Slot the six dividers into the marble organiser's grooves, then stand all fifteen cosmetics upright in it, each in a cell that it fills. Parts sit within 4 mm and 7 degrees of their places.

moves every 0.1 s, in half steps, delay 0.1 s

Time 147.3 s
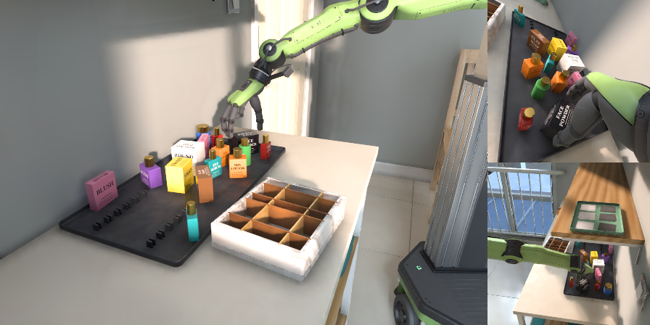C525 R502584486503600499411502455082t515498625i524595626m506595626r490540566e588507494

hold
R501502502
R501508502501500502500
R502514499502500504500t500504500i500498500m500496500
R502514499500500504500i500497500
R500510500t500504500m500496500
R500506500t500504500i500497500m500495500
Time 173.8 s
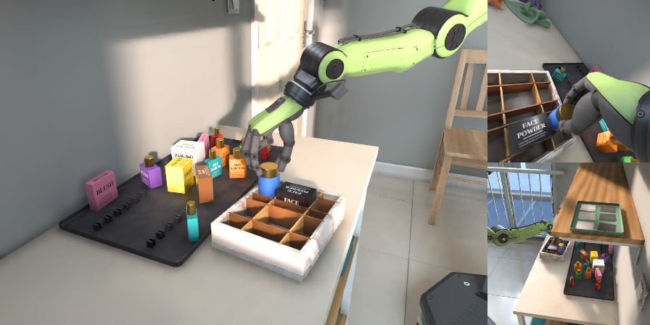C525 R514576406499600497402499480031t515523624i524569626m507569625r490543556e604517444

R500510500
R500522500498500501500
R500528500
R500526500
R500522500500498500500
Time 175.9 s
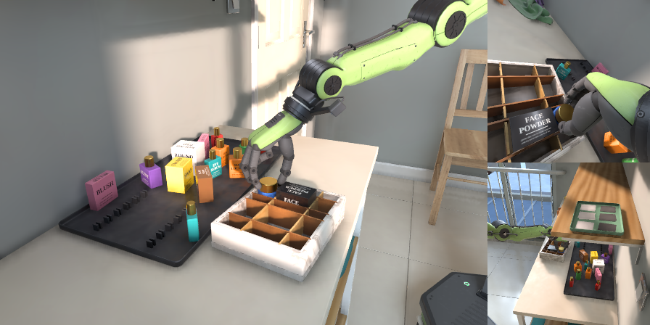C525 R514583406499600496402498478037t515521624i524572626m507572625r490543556e602512442

R500480500i500502500r500498504
R500470500500500500500i500501500m499500500r500499505
R502462504500502500500r500499505
R497458519503506501500r500499506
R493462543502510499500t500496500i500503499m500504500r500499505
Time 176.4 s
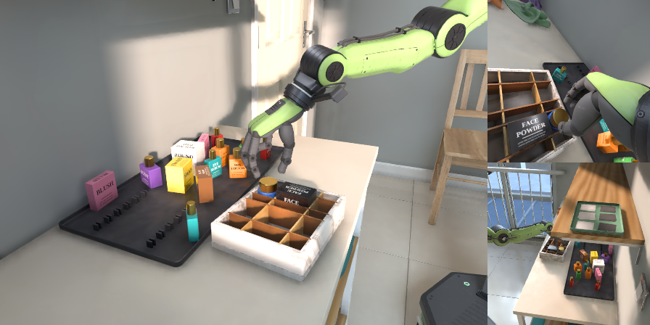C525 R514575407498600497402498480038t515520624i524574626m506572625r490541562e604518445

R487478569502516499500t500488500i500512499m500513500
R485498590504522498500t500480500i500520500m500520500
R485504601504524498500t500482500i500518500m500518500r500500501
R486502602503524501500
R493506602503524501500
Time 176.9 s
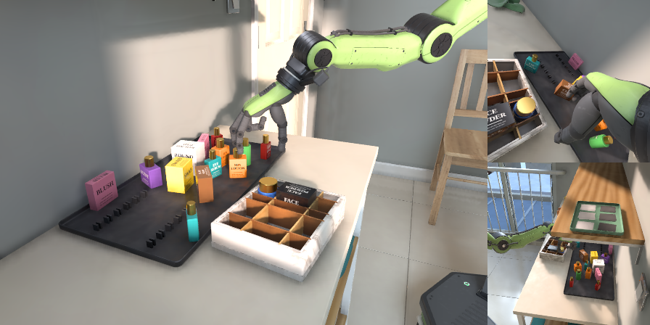C525 R510572430499600500400499499080t515499624i524595625m506594625r490540566e604521457

R497512597503522501500
R502520582504520500500
R506522563502514499500
R505514535502508499500
hold
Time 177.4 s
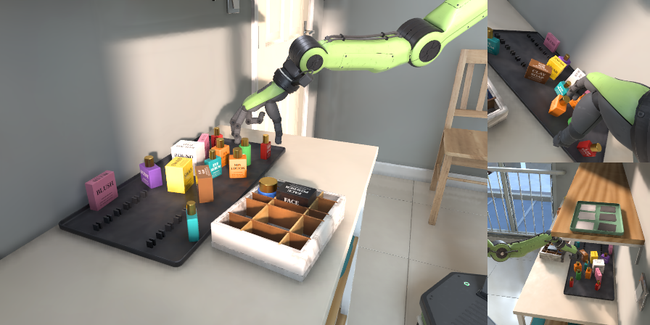C525 R510577448499600502401499514082t515498624i524595625m506595625r490540566e606525467

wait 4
R501500502
hold
hold
hold
B503500499
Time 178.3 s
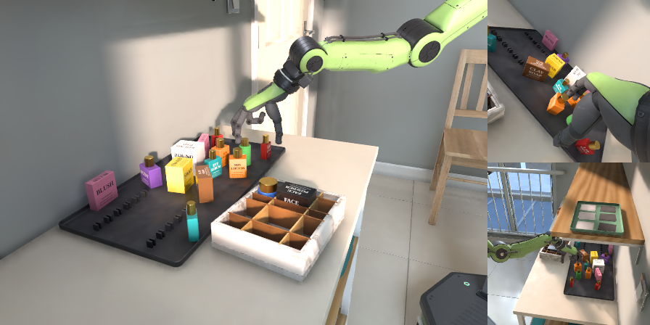C525 R510577449499600503401499514082t515498624i524595625m506595625r490540566e606525467

B513500494
B527500487
B540499480
B551499474
R496504502 B559498471
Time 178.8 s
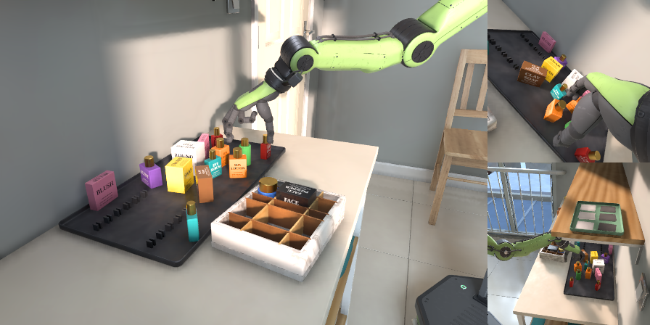C525 R501576449499600503402498518082t515498624i524595625m506595625r490540566e594525463

B563498470
B563498471
B560498473
B554498475
B545499480
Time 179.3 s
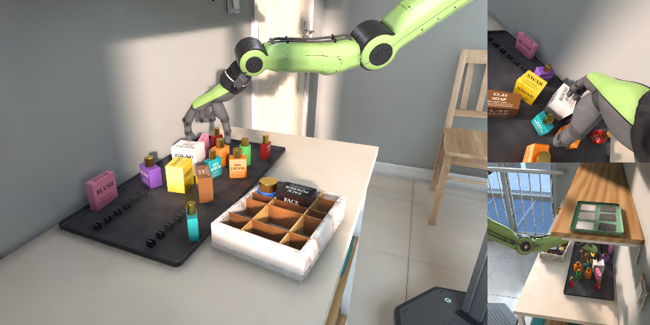C525 R475577455499600503404499528082t515498624i524595625m506595625r490540566e570525459

B532499487
R504496498 B518499493
hold
hold
hold
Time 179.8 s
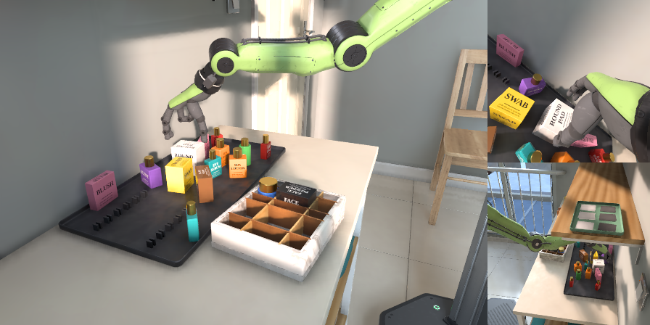C525 R465577457500600503405499532082t515498624i524595625m506595625r490540566e563524458

hold
hold
hold
hold
hold
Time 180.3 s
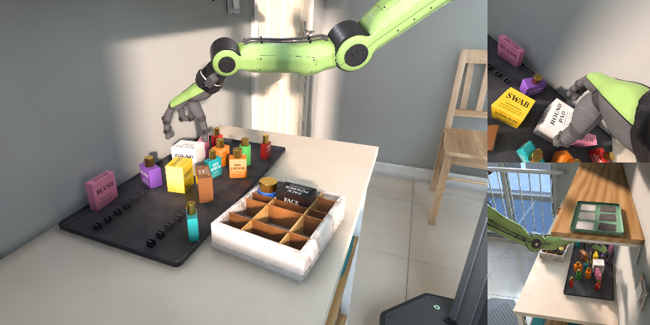C525 R466577457499600503405499532082t515498624i524595625m506595625r490540566e563525458

R501516502
R501532502500498500500
R500534500
R500524500t500504500i500495500m500496500
R502514499500500500500t500505500m500495500
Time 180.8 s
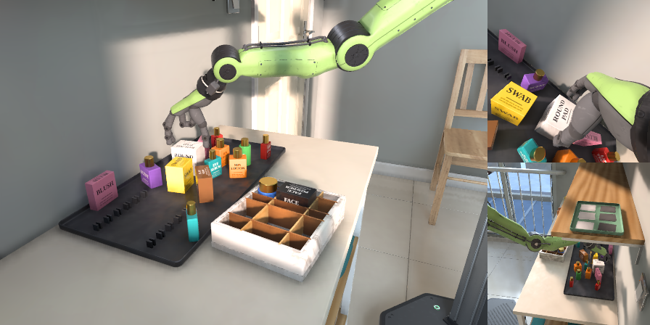C525 R466582457499600502405499530082t515498624i524595625m506595625r490540566e563524457

R502510499t500505500i500495500m500495500
R500506500500500500500t500505500i500495500m500495500
Rt500505500i500495500m500495500
Rt500505500i500495500m500495500
Rt500505500i500495500m500495500
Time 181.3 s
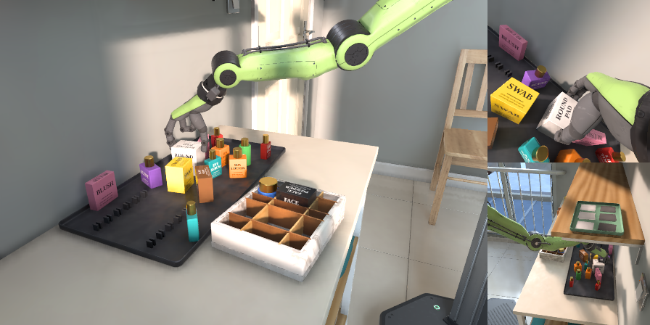C525 R466584457500600502405499530065t515506624i524587625m506587625r490540566e562524456

Rt500502500i500499500m500499500
Rt500507500i499497500m500498499r500500499
Rt501511500i499495500m500496499r500500497
Rt501512500m500495499
Rt501513500i500493500m500494500r500500497
R499492498m500493500r500500497
R501484497
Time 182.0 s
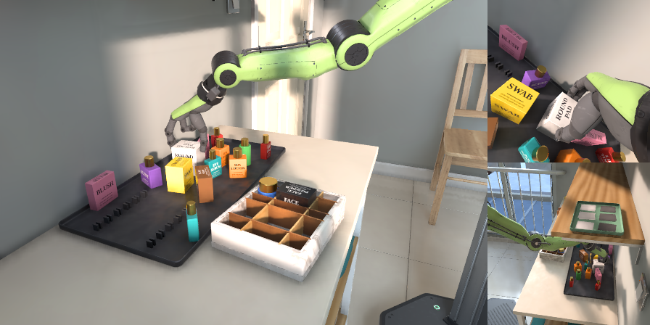C525 R466584457500600502405499530062t515508625i524586625m506586625r490540562e562524456

R502476499m500494499r500500497
R500470500502500499500
R500458500502500499500t500512499r500501497
R499448498503500501500
R501444497503500501500
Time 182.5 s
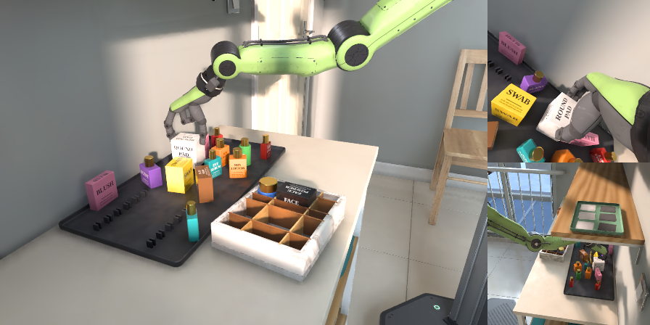C525 R466576457500600504405499531062t515508625i524585625m506585625r490541558e563525458

R501444497502500499500r500501498
R501444497502500499500
R502444499502502499500
R509448509502508499500
R517454523499514498500
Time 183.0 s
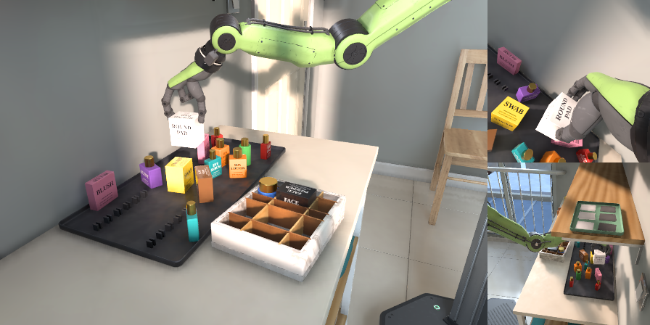C525 R466562457500600506405498532062t515508624i524585625m506585625r490542556e562523460

R530474539499522498500
R542490549497530499500
R548502553497534499500
R550500552497534499500
R551502550500534500500
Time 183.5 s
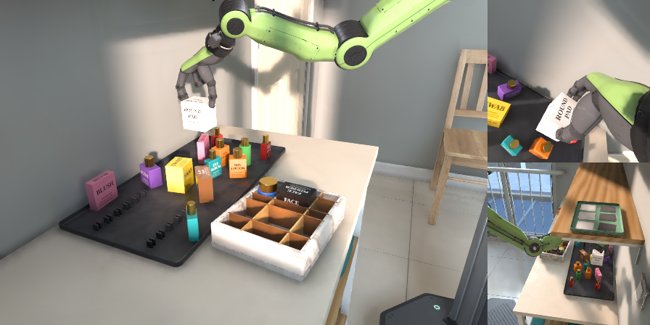C525 R476558468502600504416499554062t515508624i524585625m506585625r490542556e568526470

R554502548500534500500
R555500546500534500500
R555498541502534499500
R556500538502534499500
R557502536502534499500
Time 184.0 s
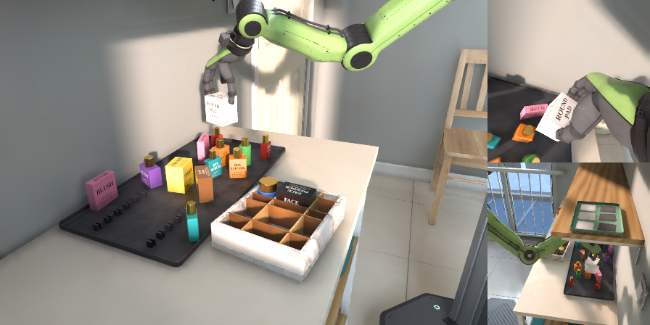C525 R490558480502600503436499577062t515508624i524585625m506585625r490542556e575528480

R559506531503534501500
R562508527503534501500
R563514523503536501500
R560518522503534501500
R553518516504528500500
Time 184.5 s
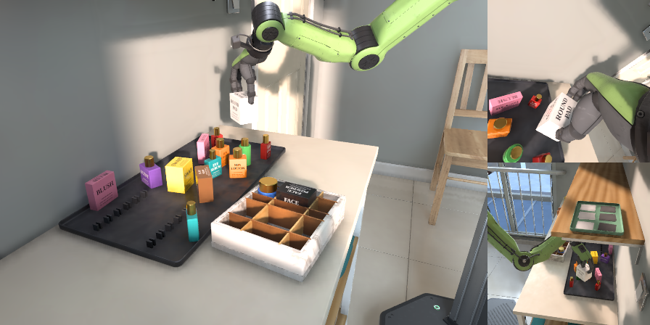C525 R505560487502600505463496593062t515508624i524585625m506585625r490542556e583530487

R542514512504522498500
R525508507502512499500
hold
hold
hold
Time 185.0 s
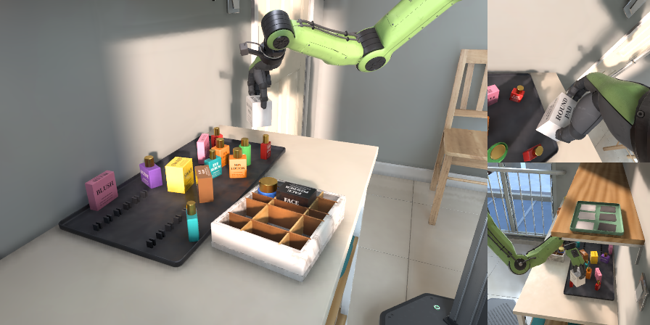C525 R513563489502600507475494597062t515508624i524585625m506585625r490542556e586531489

hold
hold
R499498498
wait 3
R500496500
R499486498e500488500
R499478498e500478500
R502482499e502480499
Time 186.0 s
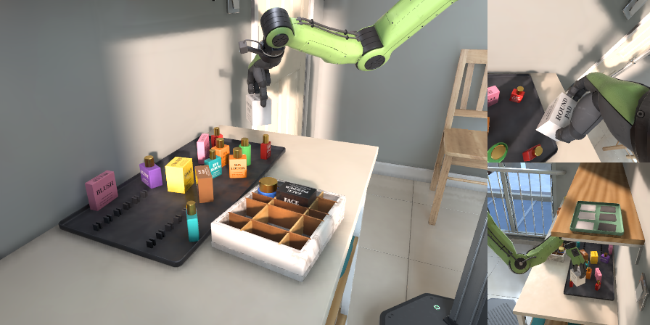C525 R512560489502600506475494597062t515508624i524585625m506585625r490542556e585529489

hold
hold
hold
hold
hold
